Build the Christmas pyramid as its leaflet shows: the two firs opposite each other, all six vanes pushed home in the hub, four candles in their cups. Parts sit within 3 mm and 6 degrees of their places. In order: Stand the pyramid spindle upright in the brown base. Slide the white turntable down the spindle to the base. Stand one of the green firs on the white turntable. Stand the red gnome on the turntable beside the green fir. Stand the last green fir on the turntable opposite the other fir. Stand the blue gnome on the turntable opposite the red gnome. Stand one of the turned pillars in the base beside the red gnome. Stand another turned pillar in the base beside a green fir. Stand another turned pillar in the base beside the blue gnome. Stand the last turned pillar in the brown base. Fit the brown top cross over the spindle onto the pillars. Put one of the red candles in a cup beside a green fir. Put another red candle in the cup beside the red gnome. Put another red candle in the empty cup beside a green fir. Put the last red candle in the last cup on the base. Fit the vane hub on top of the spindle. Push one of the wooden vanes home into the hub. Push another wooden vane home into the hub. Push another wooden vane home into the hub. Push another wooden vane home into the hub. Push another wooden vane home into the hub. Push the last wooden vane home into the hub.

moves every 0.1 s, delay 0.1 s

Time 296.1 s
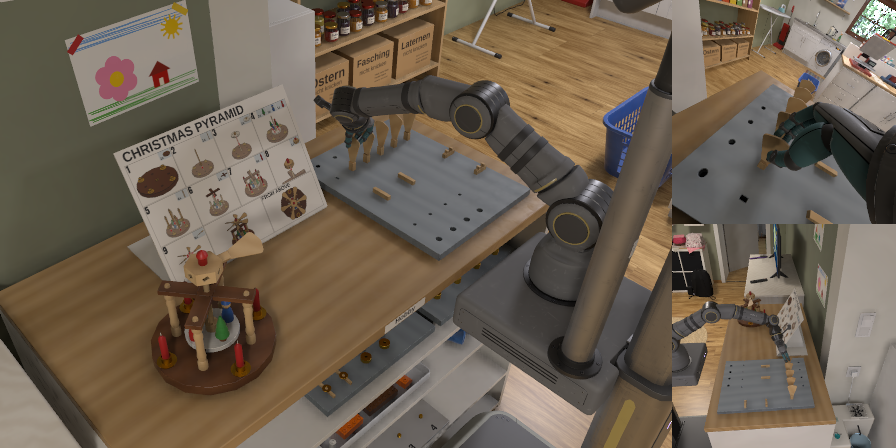C539 R516718597476594525572500570018t513524605i520555605m505555605e569651519

hold
Rt500504500i500498500m500497500
Rt500507500i500496500m500495500
Ri500496500
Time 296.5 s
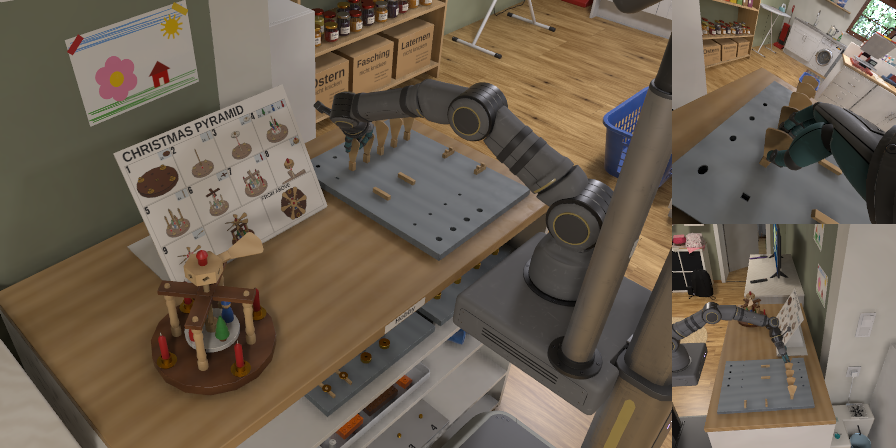C539 R516721597476594525572500570016t513525605i520554605m505553605e569653519

Rt500506500i500496500m500495500
Rt500506499i500496500m500495500
Rt500506500i500496500m500495500
Rt500505500i500495500m500495500
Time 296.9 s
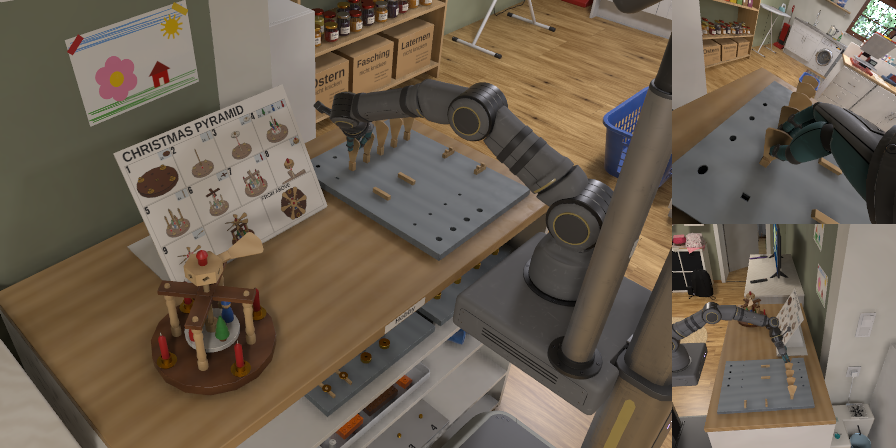C539 R516721597476594525572500570003t513533605i520549605m505547605e569653519

Rt500502500i500495500
Rt500499499m500500499
Rt500508497i499498499m500497498
Rt501515495i499497498m500495497
